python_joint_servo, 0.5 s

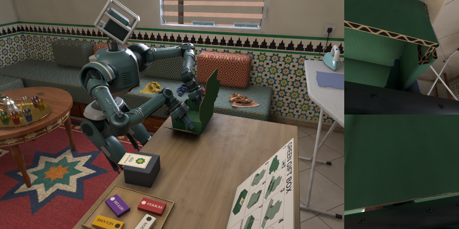R joints 63 36 -74 116 -154 87 -104, 527 -121 42, 70 -4 -71, 5 100 0, 2. L joints 96 34 -107 109 60 -70 84, 517 111 35, 50 1 -87, 0 100 1, 9. Torso joints 291. Base. Camera 892 -1222 725, -35 81 -47, 92 39 -2
right.servo_j([1.099, 0.632, -1.295, 2.019, -2.680, 1.527, -1.823])
right.gripper.move(0.002)
left.servo_j([1.679, 0.588, -1.866, 1.906, 1.042, -1.226, 1.460])
left.gripper.move(0.009)
torso.move(0.291)
base.move(0.000, 0.000, 0.000)

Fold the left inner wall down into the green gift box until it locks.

right.servo_j([1.095, 0.629, -1.303, 2.011, -2.691, 1.521, -1.824])
right.gripper.move(0.000)
left.servo_j([1.633, 0.576, -1.882, 1.884, 0.994, -1.207, 1.483])
left.gripper.move(0.007)
